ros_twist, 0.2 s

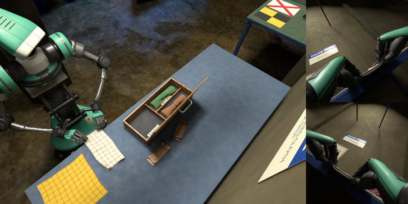R 555 -48 835, 82 41 -40, 36 18 92, 0, tips 16 39 125, 21 51 126, 5 50 126, -13 47 122, -28 49 109. L 556 57 834, 82 -39 -41, -37 18 -91, 0, tips 15 -39 125, 22 -51 126, 5 -50 126, -13 -47 122, -27 -49 109. Base. Camera 1244 -134 2069, -39 41 -82, 71 71 2

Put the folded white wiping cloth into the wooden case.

right_twist: {linear: {x: 0.014, y: -0.003, z: 0.105}, angular: {x: -0.06, y: 0.12, z: 0.00}}
right_gripper: {position: 0.000}
right_thumb: {thumb_x: 0.000, thumb_y: 0.000, thumb_z: 0.000}
right_index: {index_x: 0.000, index_y: 0.000, index_z: 0.000}
right_middle: {middle_x: 0.000, middle_y: 0.000, middle_z: 0.000}
right_ring: {ring_x: 0.000, ring_y: 0.000, ring_z: 0.000}
right_little: {little_x: 0.000, little_y: 0.000, little_z: 0.000}
left_twist: {linear: {x: 0.005, y: 0.003, z: 0.105}, angular: {x: 0.01, y: 0.08, z: 0.01}}
left_gripper: {position: 0.000}
left_thumb: {thumb_x: 0.000, thumb_y: 0.000, thumb_z: 0.000}
left_index: {index_x: 0.000, index_y: 0.000, index_z: 0.000}
left_middle: {middle_x: 0.000, middle_y: 0.000, middle_z: 0.000}
left_ring: {ring_x: 0.000, ring_y: 0.000, ring_z: 0.000}
left_little: {little_x: 0.000, little_y: 0.000, little_z: 0.000}
cmd_vel: {linear: {x: 0.000, y: 0.000}, angular: {z: 0.00}}
